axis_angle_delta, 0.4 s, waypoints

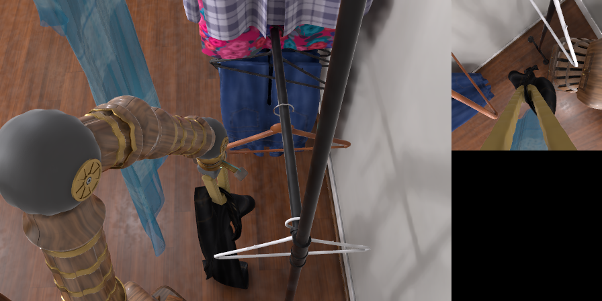R 495 121 881, 9 2 -100, -96 -27 -9, 3. Camera 50 -354 2142, 38 37 -85, 65 -76 -5

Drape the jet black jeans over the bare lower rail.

position: 0.0 0.0 0.2; rotation: 0.90 0.33 0.29 0.4; gripper: 0.0
